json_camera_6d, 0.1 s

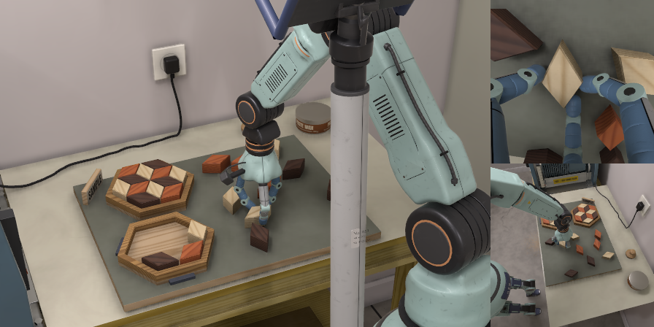R 31 95 1771, 1 84 55, -16 -54 83, 33, tips 0 -40 146, 14 9 145, -13 9 145. Base. Camera 1111, -1 -83 -55
{"arm": {"position": [0.031, 0.095, 1.771], "rotation": [-0.987, 0.095, -0.130, -0.161, -0.541, 0.826], "gripper": 0.033, "thumb": [0.000, -0.040, 0.146], "index": [0.014, 0.009, 0.145], "middle": [-0.013, 0.009, 0.145]}, "base": [0.000, 0.000, 0.000]}

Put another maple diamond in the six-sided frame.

{"arm": {"position": [0.030, 0.089, 1.766], "rotation": [-0.987, 0.095, -0.130, -0.161, -0.542, 0.825], "gripper": 0.017, "thumb": [0.000, -0.034, 0.146], "index": [0.011, 0.006, 0.143], "middle": [-0.011, 0.005, 0.144]}, "base": [0.000, 0.000, 0.000]}
